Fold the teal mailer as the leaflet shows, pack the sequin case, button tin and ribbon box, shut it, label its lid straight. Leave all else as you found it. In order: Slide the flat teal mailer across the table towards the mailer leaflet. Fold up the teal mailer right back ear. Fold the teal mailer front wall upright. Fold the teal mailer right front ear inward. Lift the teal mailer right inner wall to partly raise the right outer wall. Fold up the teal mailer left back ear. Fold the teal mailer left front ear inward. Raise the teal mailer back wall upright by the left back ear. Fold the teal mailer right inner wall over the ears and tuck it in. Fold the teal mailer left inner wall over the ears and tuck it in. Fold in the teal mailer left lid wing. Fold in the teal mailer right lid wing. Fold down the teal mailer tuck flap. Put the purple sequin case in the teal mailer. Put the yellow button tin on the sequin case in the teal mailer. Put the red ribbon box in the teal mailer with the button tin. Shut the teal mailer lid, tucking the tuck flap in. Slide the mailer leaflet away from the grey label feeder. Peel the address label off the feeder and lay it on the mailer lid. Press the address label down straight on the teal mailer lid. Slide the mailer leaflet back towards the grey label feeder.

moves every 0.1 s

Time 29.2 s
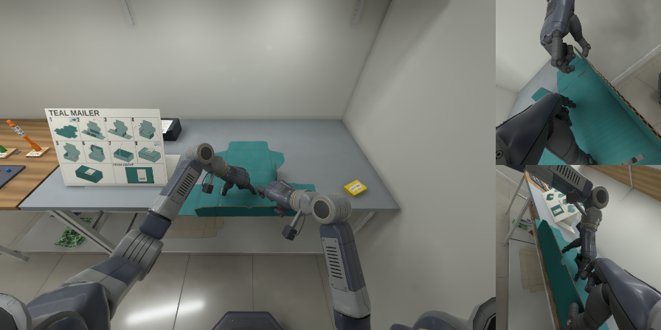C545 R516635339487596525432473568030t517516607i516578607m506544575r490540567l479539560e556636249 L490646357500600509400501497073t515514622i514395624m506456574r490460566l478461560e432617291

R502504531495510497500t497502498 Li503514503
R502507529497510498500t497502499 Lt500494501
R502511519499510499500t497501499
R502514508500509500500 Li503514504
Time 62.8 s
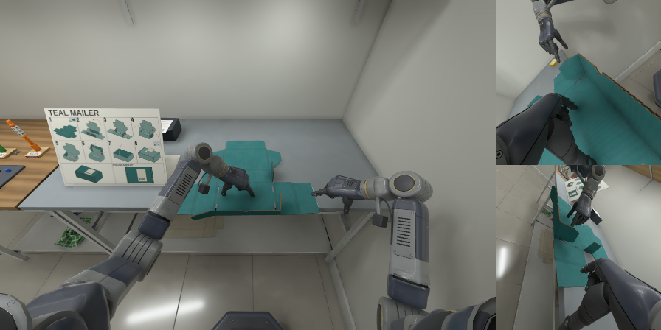C545 R570637338495598520416486552071t515488623i515605624m506544574r490540566l479539559e579630256 L490646355502600508400502503068t514512622i515401626m506456574r490460566l478461560e432618290

R515512461504500516500
R514517466506501516500
R513522472507502516500 Li500503501
R508529483509503515500
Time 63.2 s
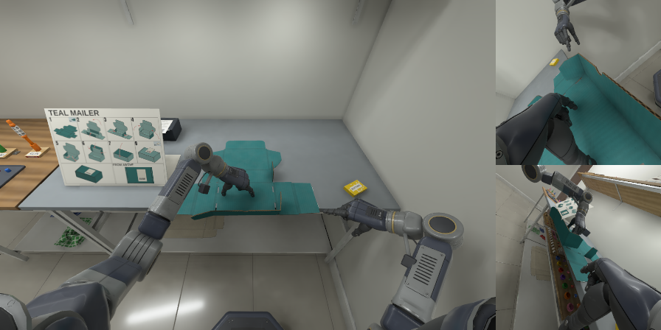C545 R575643323472591530424460551071t515488623i515605624m506544574r490540566l479539559e567635245 L490646355502600508400502503068t514512622i515401625m506456574r490460566l478461560e432617290

R503536493510504513500 Li500504501
R499539501511504512500
R496538506512504512500 Li500504501
R493528511509501508500
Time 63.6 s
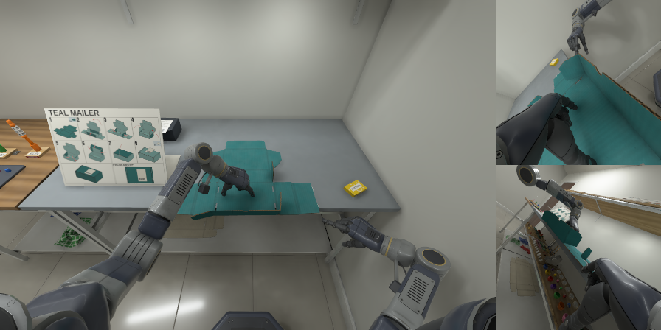C545 R575657323459580544435440547071t515488623i515605624m506544574r490540566l479539559e558636242 L490646355502600508400502503068t514512622i515401625m506456574r490460566l478461560e432618290

R489516517505498504500 Li500505501
R486506520
R485501520500499500500
R489499513
